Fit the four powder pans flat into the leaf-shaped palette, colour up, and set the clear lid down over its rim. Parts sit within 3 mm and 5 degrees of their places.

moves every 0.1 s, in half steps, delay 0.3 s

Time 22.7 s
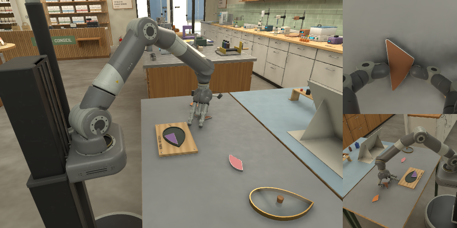C526 R539641523500600500458500409031t500472659i530625657m500526661r470625657e471521473

R500496500t500507498i500492506m500490497r500492506
R500490500i500492506r500491507
R500484500t500507497i500493505r500491507
R498478498500498498500i500497502m500490496
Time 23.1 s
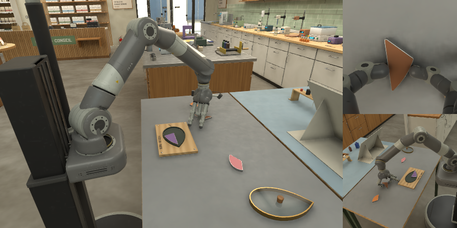C526 R539641523500600500458500409031t500470658i530618663m500525660r470620661e471521473

R494470488500488500500
R486458474500474500500
R475454456500458500500
R467458443500442500500
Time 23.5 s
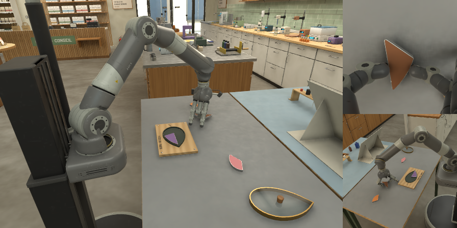C526 R539637523500600500460500409031t500471658i530606672m500525660r470609670e470518471

R463468435500432502500
R461476429500426502500
R457482427500424502500
R457486427498424500500
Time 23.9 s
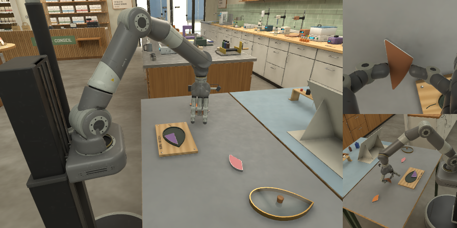C526 R533628513501600501495501400031t500471658i530605672m500525660r470609670e463508459

R457490425498424500500
R457496425498424502500
R457500425498424502500
R459502427498424502500
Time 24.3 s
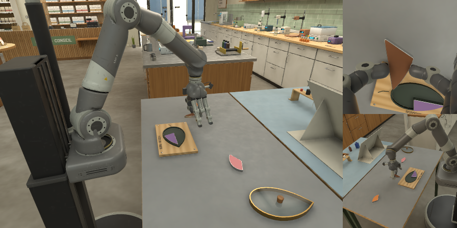C526 R524624496501600501551500414031t500471658i530605672m500525660r470609670e455500445

R459506429498426502500
R461512431500430502500
R465518439500438500500
R473522450498450500500
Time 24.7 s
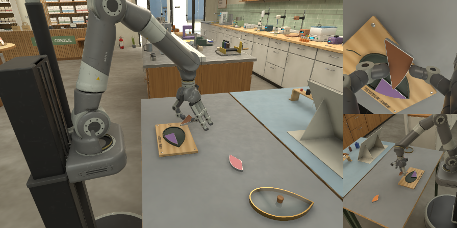C526 R514624480500600500590500457031t500471658i530605672m500525660r470609670e446496436

R481524466498464502500
R490522482498480502500
R494518492498492500500
R498514496
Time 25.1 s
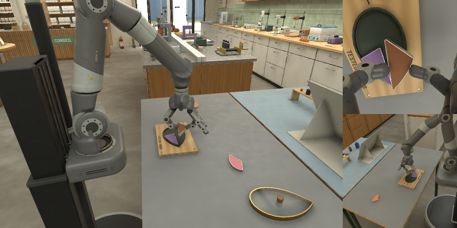C526 R507629468500600500600500500031t500471658i530605672m500525660r470609670e442495432

R500508500
hold
R500500500
hold
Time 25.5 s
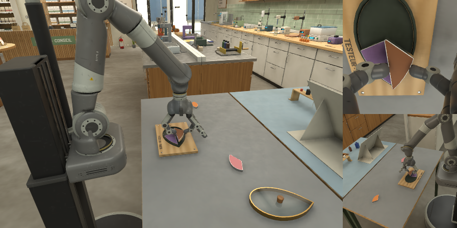C526 R506632466500600500600500506031t500471658i530605672m500525660r470609670e443495433

hold
R500504500494500500500
R500506500490500498500
R500508502
R498508500
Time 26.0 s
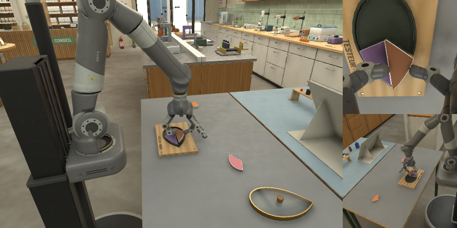C526 R506633466500600499600500506031t500471658i530605672m500525660r470609670e444495433

R498508498498500500500
R498506500
R498506500
R498506498
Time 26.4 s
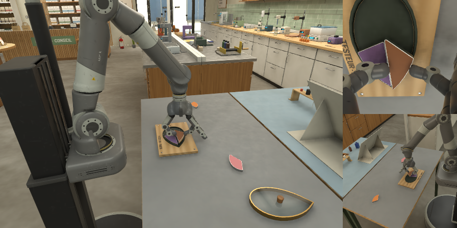C526 R506635466500600495600500506031t500471658i530605672m500525660r470609670e445496434

R500504498
R502502498
R502500498
hold
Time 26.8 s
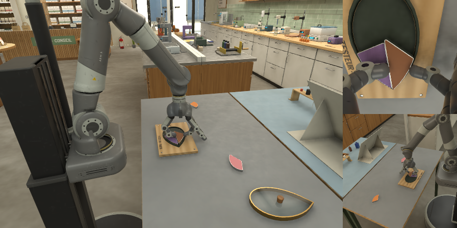C526 R506636466500600494600500506031t500471658i530605672m500525660r470609670e446496435

hold
Rt500503499i500501499m500495498
Rt500499500i500501500m500499500
Rt500498500m500502500
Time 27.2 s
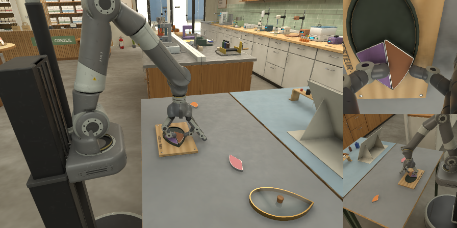C526 R506636465500600494600500506031t500471658i530604673m500525660r470609670e446496435

Rt500497500i500502499m500503500
Rt500498500i500506496r500504497
Ri500512492r500508494
Rt500501500i500511492r500509493
Ri500510492r500510492
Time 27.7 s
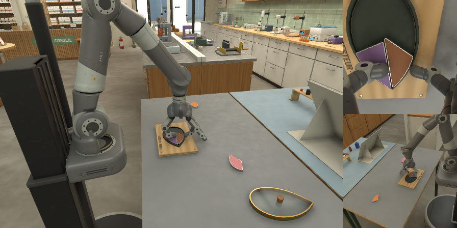C526 R506636465501600494600500506035t500469658i530606671m500528661r470609669e446496435

Ri500509493r500508493
Ri500507494r500506495
Ri500505496r500504497
R500494498t500493500i500503497m500507500r500502498
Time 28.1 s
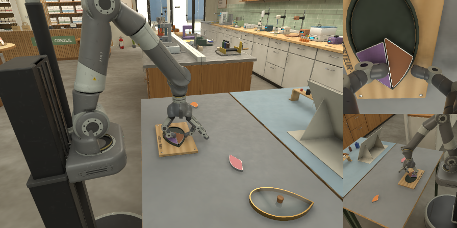C526 R506636465501600494600500506035t500470658i530619662m500528661r470620661e446496435

R502484498500504500500
R508474494502514500500m500505500r500502498
R518466486502528500500i500504496r500504496
R526464476500544500500i500505496
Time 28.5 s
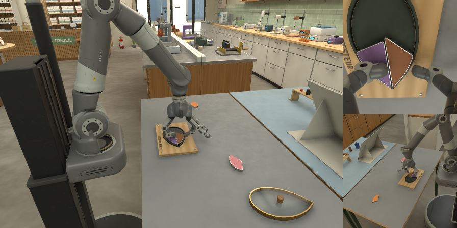C526 R506634465500600494600500505044t500466658i530622659m500533661r470622660e445496434

R535468469500558500500
R541474465500568500500i500503497r500505496
R543480463502574500500
R543486463502574500500r500503497
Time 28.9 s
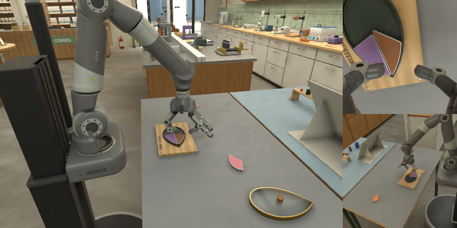C526 R511627460499600495596499473048t500463658i530624658m500534661r470622660e443495432

R545488461500574500500
R545490461500576500500
R545492461500576498500
R545496461500576498500
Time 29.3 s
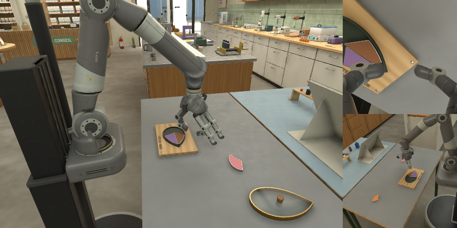C526 R521623452497600498566500425048t500463658i530625657m500534661r470625656e447496432

R545498461500576498500
R545498461500574498500
R543498461500574498500
R543500463498576498500
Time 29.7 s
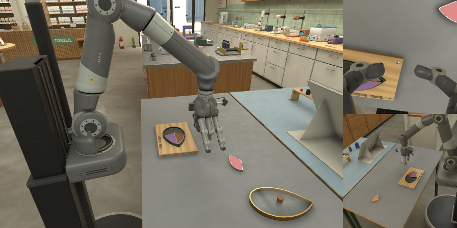C526 R531622444497600500512500401048t500463658i530625656m500534661r470625656e453497432

R543502463498576498500r500499501
R545504463498574498500
R545504461498574496500
R543506461498576498500
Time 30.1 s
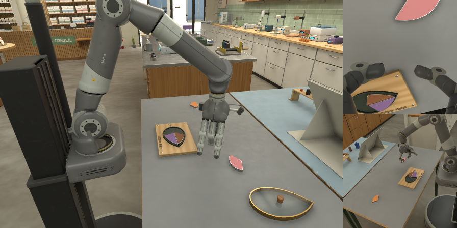C526 R541622435498600501455500411048t500463658i530625656m500534661r470625656e459500433

R543508461500576498500
R543510461498574498500
R541510463498570498500e536520505
R536512471498560498500
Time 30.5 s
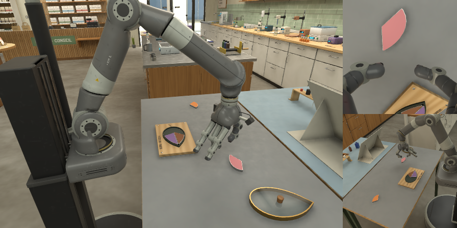C526 R551623427499600501413500451048t500463658i530625656m500534661r470624657e467504435

R530514475498548498500
R522514484498534498500
R512514490500522500500
R506510492500512500500
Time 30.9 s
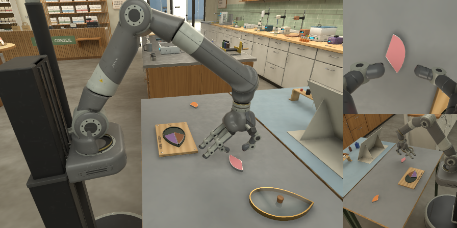C526 R559626420500600500400500496048t500463658i530625656m500534661r470624657e475508437

hold
hold
R498500502
hold
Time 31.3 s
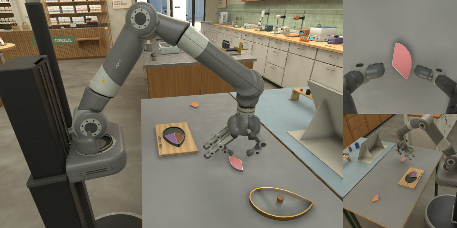C526 R561628418499600500400499507048t500463658i530625656m500534661r470624657e478510438

hold
R500504502
R498510504
R496520506
R494526508500498498500
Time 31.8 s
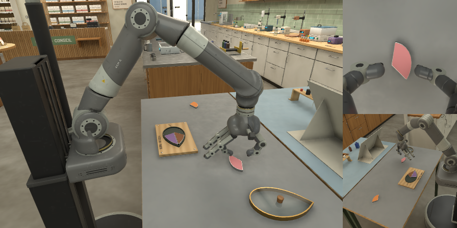C526 R561628418500600500400500507048t500463658i530625656m500534661r470624657e478510438

R494530510
R496530508
R498522504
R498516502
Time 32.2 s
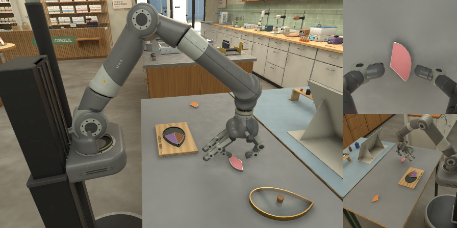C526 R560633420500600500400500506048t500463658i530625656m500534661r470624657e479511439

R498514500
R500518500
R500514500
R500508500
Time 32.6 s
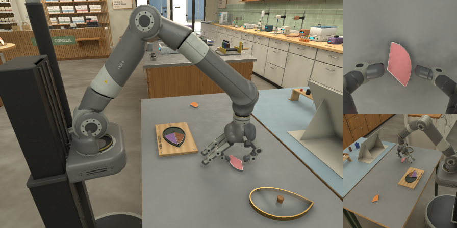C526 R559638421500600500400500506048t500463658i530625656m500534661r470624657e480512440

hold
hold
hold
Rt500505500m500496499
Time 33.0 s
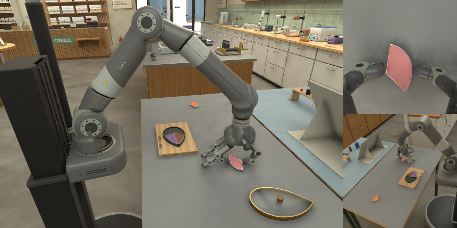C526 R559641421500600500400500506048t500463658i530625656m500534661r470624657e481513440

hold
Rt500504500
Rt500505500m500495500
Rt500501500m500499500
Rt500503499i500498502m500497499r500498501
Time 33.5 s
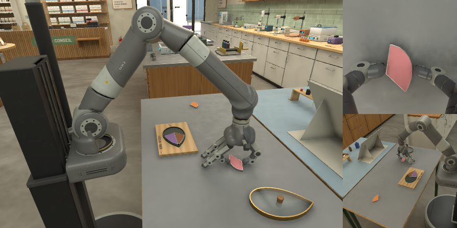C526 R559641421500600500400500506041t500466658i530625656m500531660r470624657e481513440

Rt500505498i500493506m500494497r500494505
Rt500507497i500493506m500491496r500493506
R500498500i500492506r500492506
R500490500i500492506m500490496r500492506
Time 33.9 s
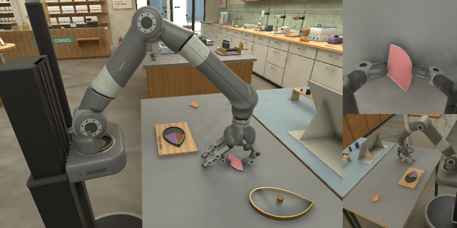C526 R559641421500600500400500506038t500468658i530623658m500530660r470622659e481513440

R498482500i500492506r500492506
R496478502500496500500i500492505r500492505
R492474508500486500500i500492505r500492505
R484468518500472500500i500492505r500492505
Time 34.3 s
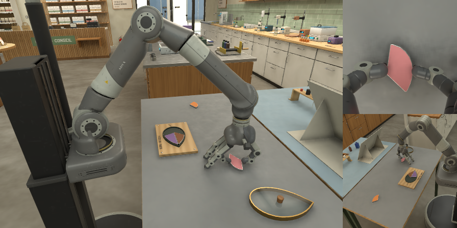C526 R559639421501600500400501506038t500468658i530613666m500530660r470612666e480512440

R476464528500456500500i500492505r500492505
R469468537500442502500i500492505r500492504
R463474543500432502500
R459478545500428500500
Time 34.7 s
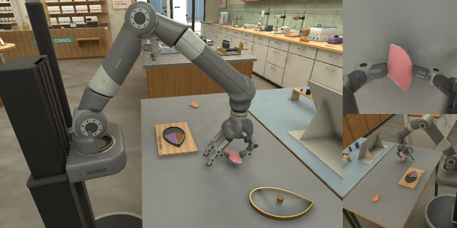C526 R556632425501600500401501485038t500468658i530603672m500530660r470603673e474508438

R457482547500426500500i500499500m500490497r500497501
R459486547500426502500
R459488547500426502500
R459488547500424502500i500498501
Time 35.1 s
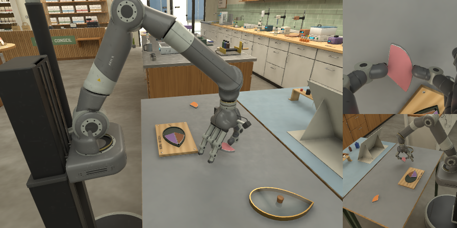C526 R547627434501600500424501435038t500468658i530598676m500530660r470597675e464502436

R457490547500424502500
R457494547500426502500
R459496549502426502500
R459496549502426502500
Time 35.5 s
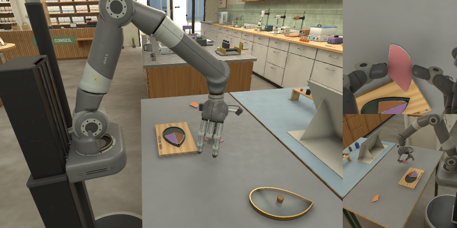C526 R538625445500600500473500404038t500468658i530597676m500530660r470595676e457499435

R459498547500426500500
R457498547500424500500
R457498547502426502500
R459500547502426502500
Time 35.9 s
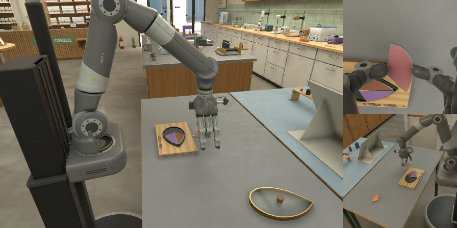C526 R529624455500600500530500404038t500468658i530596676m500530660r470595676e451497434

R459502547500424500500
R459504547500424500500
R457506547500426502500
R459508547500426502500
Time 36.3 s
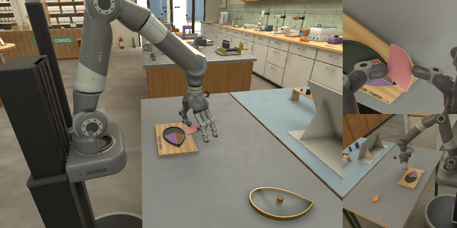C526 R519624466500600500578500437038t500469658i530596676m500530660r470595676e447496434

R459510547502428500500
R461512543502432500500
R467514537500440500500
R475518530500452502500
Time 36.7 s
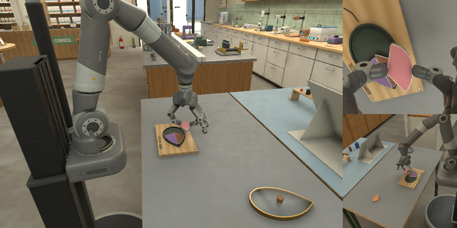C526 R510626477500600500599500490038t500469658i530596676m500530660r470595676e444496435

R480518522500466502500
R488518512502480500500
R494516506502490500500
R500512502
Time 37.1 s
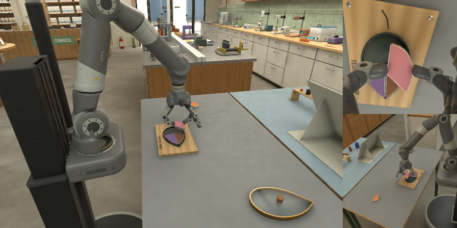C526 R504630483499600500596501528038t500469658i530596676m500530660r470595676e446496437

R500508500
hold
R500500498
hold
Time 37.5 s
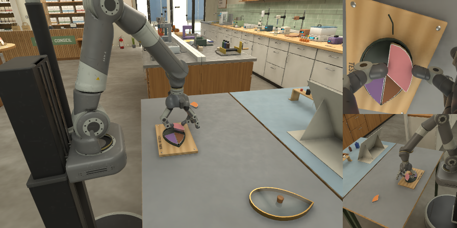C526 R503633484499600500595501532038t500469658i530596676m500530660r470595676e447497438

hold
R500502498504500500500
R498506498508500500500
R498508498
R500508500
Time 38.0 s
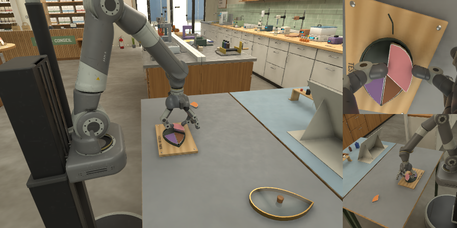C526 R503633484499600501595500532038t500469658i530596676m500530660r470595676e447496437

R500508498
R498506496
R498506496
R500508498
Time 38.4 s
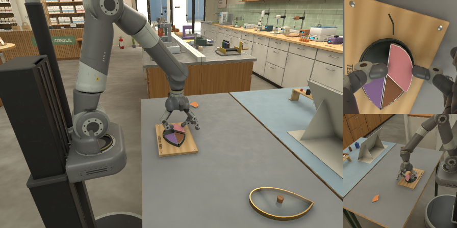C526 R503635484499600504595500532038t500469658i530596676m500530660r470595676e448497437

R502508500500502500500
R502506502500504500500
hold
hold
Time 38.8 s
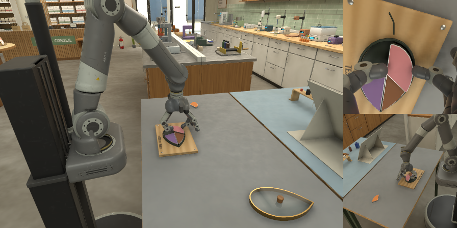C526 R503636483499600504595499532038t500469658i530596676m500530660r470595676e449497438

hold
hold
R500502500t500503499m500495498
Rt500499500m500499500
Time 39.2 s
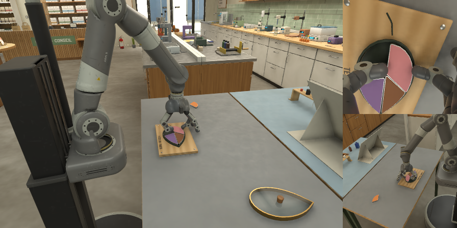C526 R503637484499600504595499530038t500468658i530596676m500530660r470595676e449497438

Rt500498500m500502500
Rt500497500m500503500
hold
Ri500512493r500512494
Ri500517490r500520489
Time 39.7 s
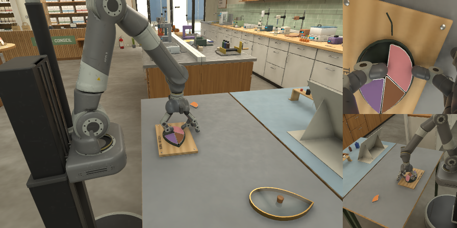C526 R503637484499600504595499530039t500467658i530596676m500530660r470595676e449497438

Ri500517490r500520488
Ri500516489r500516489
Ri500513490r500511491
Rr500508494
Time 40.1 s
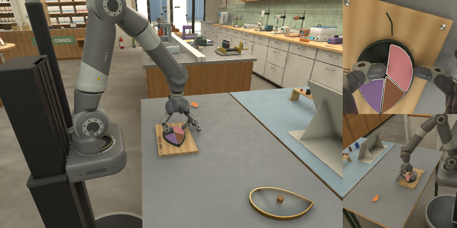C526 R503637484499600504595499530043t500466658i530608669m500532660r470609669e449497438

R500494500t500498500i500505495m500502500
R502486502
R504474514r500501499
R511462530500498500500i500501499
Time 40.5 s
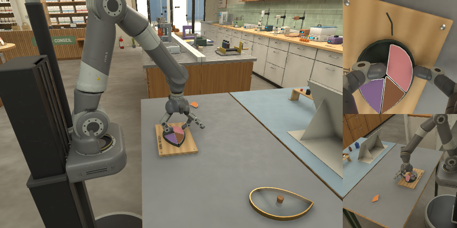C526 R503637484499600504595499530043t500465658i530623659m500532660r470623658e449497438

R519458554
R525462578500498500500i500501500
R532468599498496500500
R536474613498496500500
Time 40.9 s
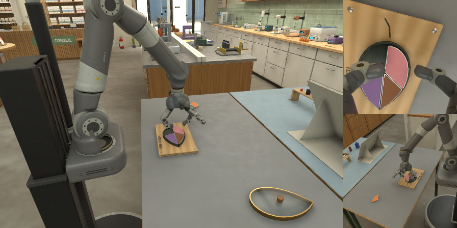C526 R505630488500600504595499531047t500464658i530624657m500534660r470625657e448497438

R540482617500496500500
R540488619500494500500e561542559
R540494621
R540498619500496498500
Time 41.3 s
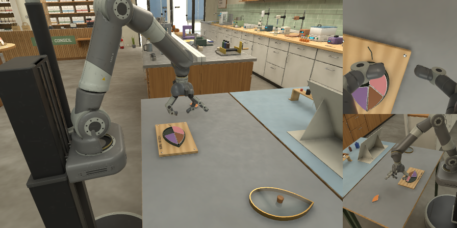C526 R512623511499600503594500533047t500464658i530625657m500534660r470625657e458502449

R538502619500494498500
R540504619500494498500
R540510613500496498500
R536512605500496498500
